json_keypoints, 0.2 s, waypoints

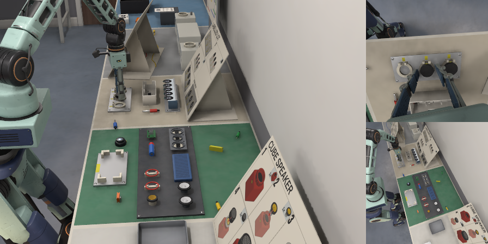R 315 460 33, 1 1 -100, -20 98 1, 53. Base. Camera 466 -1456 894, 5 88 -47, 100 -6 -2
{"arm": {"points": [314.6, 458.8, 153.0, 322.4, 424.2, 32.7, 308.0, 496.0, 33.4]}, "base": [0.0, 0.0, 0.000]}

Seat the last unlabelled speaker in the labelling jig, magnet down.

{"arm": {"points": [314.5, 458.0, 159.2, 322.3, 423.4, 38.8, 308.2, 495.3, 39.5]}, "base": [0.0, -0.2, 0.000]}
